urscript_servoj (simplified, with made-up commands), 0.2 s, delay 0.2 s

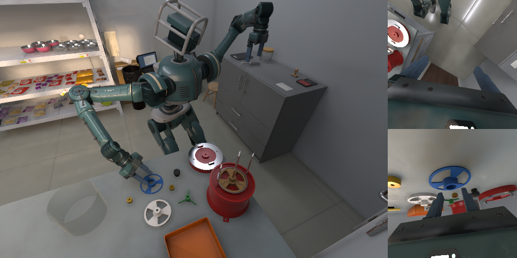R joints 81 124 -109 120 121 -35 -61, 280 -456 49, 57 35 -75, -52 85 0, 43. L joints -8 134 47 98 -38 109 -140, 317 270 441, 0 0 -100, 0 100 0, 110. Torso joints 340. Base. Camera 764 -653 775, -52 54 -66, 72 70 1
right: servoj([1.4117, 2.1646, -1.8939, 2.1001, 2.1085, -0.6158, -1.0627])
right: rq_move(155)
left: servoj([-0.1447, 2.3450, 0.8262, 1.7142, -0.6652, 1.8962, -2.4404])
left: rq_move(0)
set_torso([0.340])
set_base([0.000, 0.000, 0.0000])

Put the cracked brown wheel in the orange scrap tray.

right: servoj([1.1438, 2.0841, -1.5596, 2.2792, 1.7206, -0.4829, -0.3172])
right: rq_move(156)
left: servoj([-0.1441, 2.3446, 0.8262, 1.7170, -0.6652, 1.8946, -2.4390])
set_base([0.000, 0.000, 0.0001])
